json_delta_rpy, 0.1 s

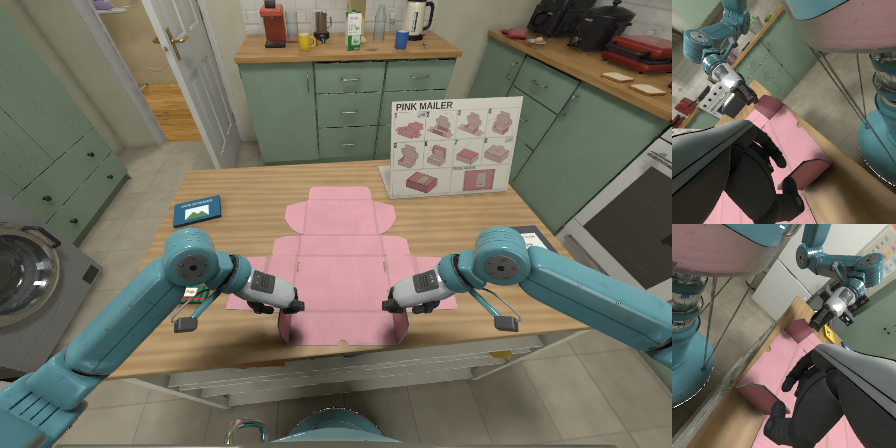R 342 -144 878, 5 -3 -100, 2 100 -3, 9, tips 18 29 107, 18 60 107, 6 45 69. L 341 116 877, 5 3 -100, -2 100 3, 9, tips 18 -29 106, 18 -60 108, 6 -45 70. Base. Head 0 49. Camera 140 0 1379, 66 0 -75, 0 -100 0

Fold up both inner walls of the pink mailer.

{"right": {"position": {"x": 10.6, "y": -15.3, "z": 3.1}, "rotation": {"roll": 1.7, "pitch": 0.6, "yaw": -1.9}, "grip": 0.17, "thumb": {"thumb_x": -0.1, "thumb_y": -2.5, "thumb_z": 0.1}, "index": {"index_x": -0.3, "index_y": 2.5, "index_z": 0.0}}, "left": {"position": {"x": 10.5, "y": 15.8, "z": 3.3}, "rotation": {"roll": -1.7, "pitch": 0.6, "yaw": 1.9}, "grip": 0.17, "thumb": {"thumb_x": -0.1, "thumb_y": 2.1, "thumb_z": 0.1}, "index": {"index_x": 0.1, "index_y": -2.2, "index_z": -0.1}, "middle": {"middle_x": 0.0, "middle_y": 0.5, "middle_z": 1.6}}}
